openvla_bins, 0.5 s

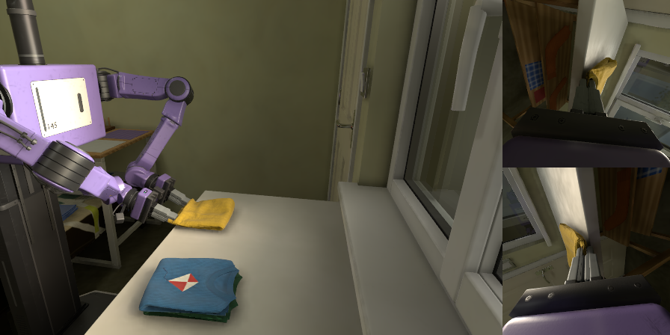R -252 161 986, 90 43 6, -42 83 38, 5. L -230 124 1090, 87 49 -10, 42 -83 -38, 4. Base. Camera 1258, 1 -94 -33

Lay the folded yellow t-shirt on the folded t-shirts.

113 127 131 128 128 128 8 113 126 131 128 128 128 1 128 128 128
